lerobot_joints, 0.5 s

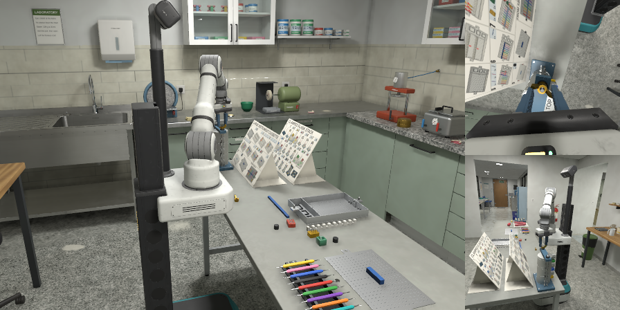R joints -68 39 76 -1 65 143, 302 585 273, 1 0 -100, -97 -26 -1, 35. Torso joints 558. Base. Camera -203 -1333 713, 27 91 -30, 96 -28 0
{"j1.pos": -67.8, "j2.pos": 38.8, "j3.pos": 75.7, "j4.pos": -0.8, "j5.pos": 65.2, "j6.pos": 143.1, "grip.pos": 32, "t1.pos": 557.6, "forward.pos": 0.0, "left.pos": 0.0, "turn_left.pos": 0.0}

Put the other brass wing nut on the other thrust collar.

{"j1.pos": -67.8, "j2.pos": 38.4, "j3.pos": 75.4, "j4.pos": -0.6, "j5.pos": 65.8, "j6.pos": 145.9, "grip.pos": 46, "t1.pos": 557.6, "forward.pos": 0.2, "left.pos": 0.0, "turn_left.pos": 0.0}
